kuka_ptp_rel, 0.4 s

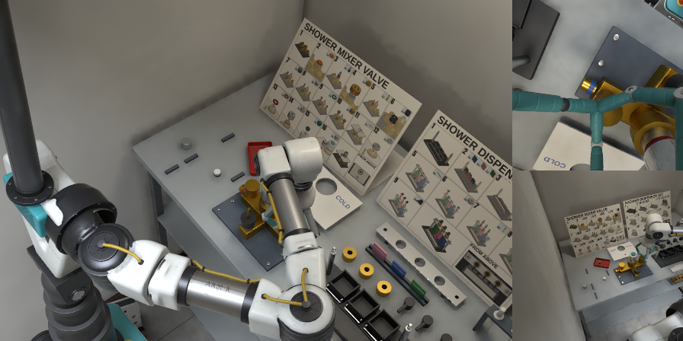R joints 107 66 -98 129 95 -89 -25, 486 -278 62, 0 0 -100, 5 100 0, 0, tips 0 -5 166, 4 2 166, -4 1 166. Torso joints 285. Camera -201 -833 1417, 43 44 -79, 75 -66 4

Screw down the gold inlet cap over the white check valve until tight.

PTP_REL {A1 -0.90, A2 -4.12, A3 0.36, A4 -1.08, A5 -0.12, A6 0.48, A7 3.01}
GRIP(6.5)
SET_thumb({thumb_x 0.0, thumb_y -4.2, thumb_z 3.5})
SET_index({index_x 4.7, index_y 2.7, index_z 4.6})
SET_middle({middle_x -4.3, middle_y 2.7, middle_z 3.9})
